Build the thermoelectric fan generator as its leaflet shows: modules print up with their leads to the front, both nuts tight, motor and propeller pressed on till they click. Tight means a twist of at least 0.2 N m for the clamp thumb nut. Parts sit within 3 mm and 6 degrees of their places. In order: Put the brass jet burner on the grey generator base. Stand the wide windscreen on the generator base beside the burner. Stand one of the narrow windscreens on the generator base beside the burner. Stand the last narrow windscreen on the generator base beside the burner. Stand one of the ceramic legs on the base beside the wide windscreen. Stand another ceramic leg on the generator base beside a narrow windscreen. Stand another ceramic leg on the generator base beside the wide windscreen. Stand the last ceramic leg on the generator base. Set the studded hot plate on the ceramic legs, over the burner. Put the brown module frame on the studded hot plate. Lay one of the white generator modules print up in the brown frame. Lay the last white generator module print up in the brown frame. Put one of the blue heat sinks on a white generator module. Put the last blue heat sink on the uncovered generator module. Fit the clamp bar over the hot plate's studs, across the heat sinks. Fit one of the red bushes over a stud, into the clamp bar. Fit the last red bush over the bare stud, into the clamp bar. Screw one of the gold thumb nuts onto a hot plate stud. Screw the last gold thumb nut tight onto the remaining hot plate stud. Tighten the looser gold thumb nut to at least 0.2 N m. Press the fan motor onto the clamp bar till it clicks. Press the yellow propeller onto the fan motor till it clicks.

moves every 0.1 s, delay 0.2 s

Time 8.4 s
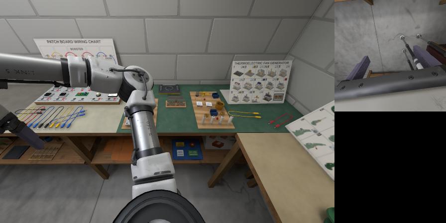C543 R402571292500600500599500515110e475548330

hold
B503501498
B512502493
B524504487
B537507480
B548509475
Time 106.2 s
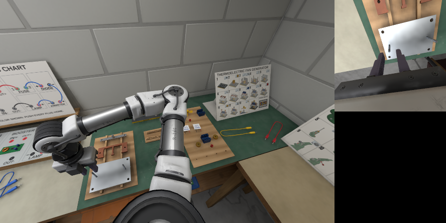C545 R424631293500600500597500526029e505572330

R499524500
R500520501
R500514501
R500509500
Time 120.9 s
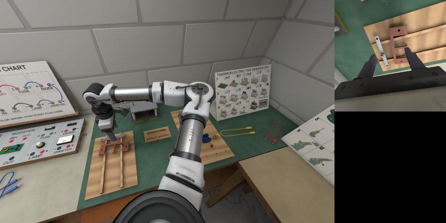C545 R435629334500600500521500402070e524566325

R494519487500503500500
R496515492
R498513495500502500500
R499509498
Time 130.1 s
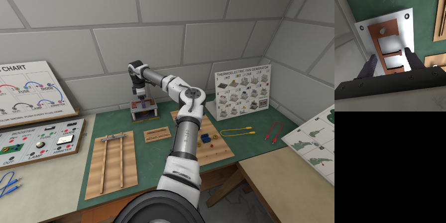C545 R463629395500600500527500404066e521571327

hold
R500496500
R500491500
R500484500
R500479500
R500471500
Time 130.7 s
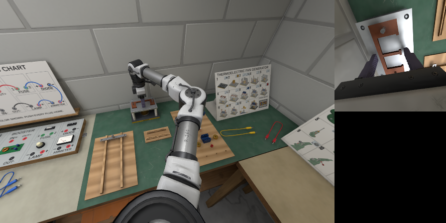C545 R463626395500600500527500404066e521569327

R501463499
R509459495
R520462490
R536479482500501500500
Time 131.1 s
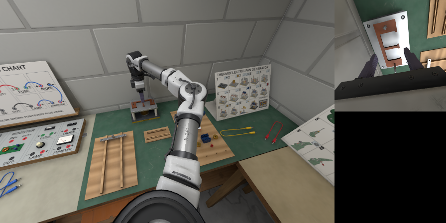C545 R464611394500600500527500404066e521562326

R546499476
R551513474499502500500
R550519474499502500500
R549522474499502500500e547513473
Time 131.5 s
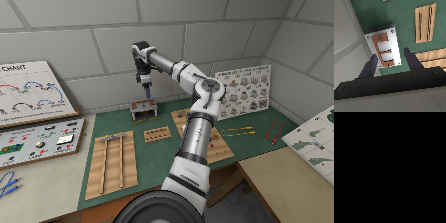C543 R480605393500600501526501404066e541558325

R548524474499502500500
R548524475500502500500
R548524475500502500500
R548525476499502500500
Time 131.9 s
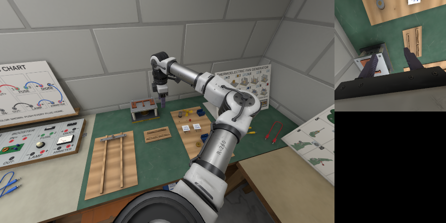C545 R498616376500600500523500403066e557565305

R546527476499502500500
R541529478499502500500
R536529481500502500500
R527527486500502500500
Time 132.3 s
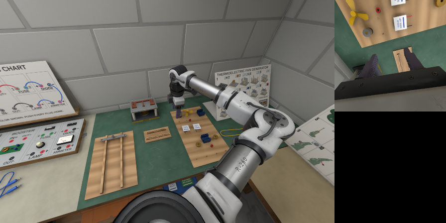C545 R519628365500600500520500402066e570570291

R519524491
R510519495500501500500
R505515497500501500500
R502511499
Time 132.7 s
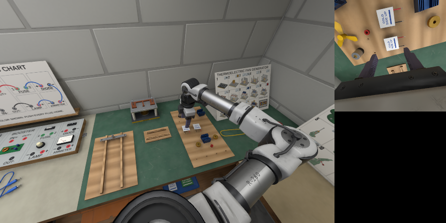C545 R527637360500600500518500402066e575575284

R501509500
hold
hold
hold
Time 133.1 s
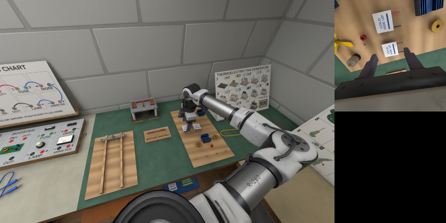C545 R528642360500600500517500401066e576577284

hold
R500503500
R500507499
R501509499
R501509500
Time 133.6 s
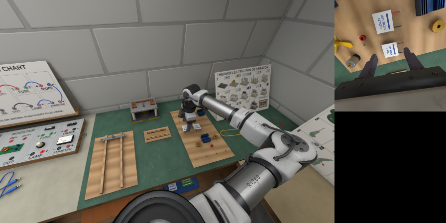C545 R528643360500600500517500402066e576578284

R501508500
R500507500
R500505500
hold
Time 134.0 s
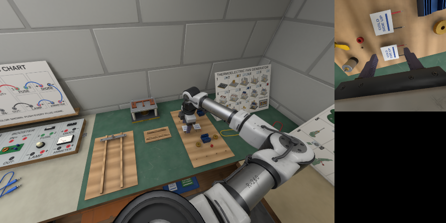C545 R529646360500600500517500401066e576579284

R500501500
hold
hold
R500500500500501500468
hold
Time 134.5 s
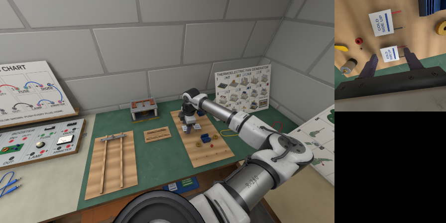C545 R529647360500600500517500402066e576580284

hold
hold
hold
hold
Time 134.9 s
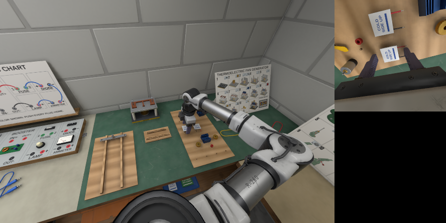C545 R529647360500600500516500401052e576580284

hold
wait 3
R500496500
R499491500
R498485501
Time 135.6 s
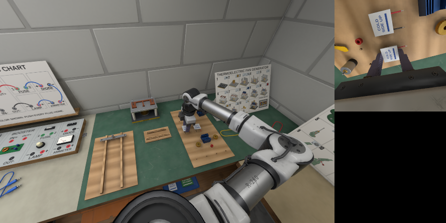C545 R529646360500600500516500401039e576579284

R495481502
R489476505500499500500
R481472509
R470471514500498500500
